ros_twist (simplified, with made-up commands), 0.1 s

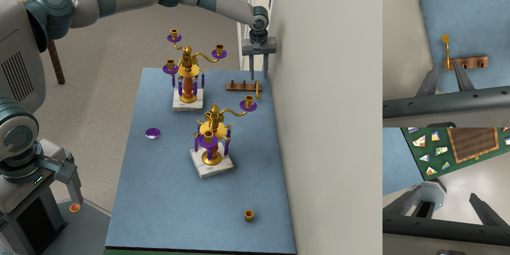R 478 -210 1180, 0 0 -100, 0 -100 0, 128. L 496 827 840, 11 6 -99, -88 -46 -13, 40. Base. Camera 893 -414 1821, -35 61 -71, 87 50 0

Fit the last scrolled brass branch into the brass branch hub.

right_twist: {linear: {x: 0.000, y: 0.000, z: 0.000}, angular: {x: 0.00, y: 0.00, z: 0.00}}
right_gripper: {position: 0.128}
left_twist: {linear: {x: 0.002, y: 0.000, z: -0.010}, angular: {x: 0.00, y: 0.00, z: 0.00}}
left_gripper: {position: 0.040}
cmd_vel: {linear: {x: 0.000, y: 0.000}, angular: {z: 0.00}}
